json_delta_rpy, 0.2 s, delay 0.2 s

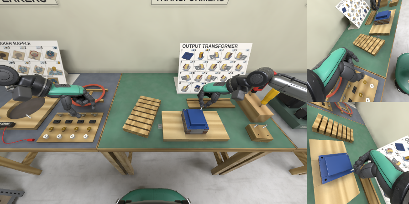R 475 -238 121, -1 3 -100, 70 71 1, 0, tips 15 40 124, 24 52 126, 6 57 125, -10 41 63, -21 40 57. L 401 264 165, -12 -12 -99, -71 70 1, 26, tips 15 -18 125, 15 -75 126, 6 -43 74, -10 -40 66, -22 -39 60. Base. Head 0 42. Camera 121 0 516, 68 0 -73, 0 -100 0

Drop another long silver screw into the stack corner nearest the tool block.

{"right": {"position": {"x": 0.1, "y": 0.0, "z": -4.6}}}
